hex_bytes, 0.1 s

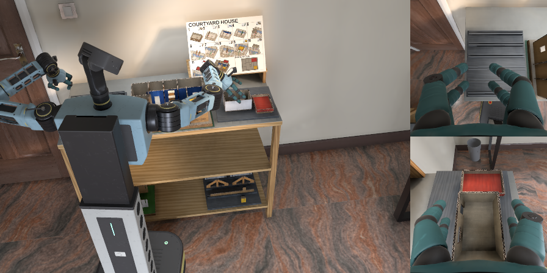R 127 1201 1751, 70 71 7, 9 0 -100, 112, tips 19 -64 131, 19 64 131, -19 64 131, -19 -64 131. L -727 1046 1636, -6 85 53, 99 0 11, 35, tips 19 26 131, 19 -26 131, -19 -26 131, -19 26 131. Base. Camera 1307, -3 65 76, 100 4 0

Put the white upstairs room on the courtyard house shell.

7E77FD816800800800000800800800800800800800800800800800800800800800800800800AE0800800800800800800800800800800800800800800800
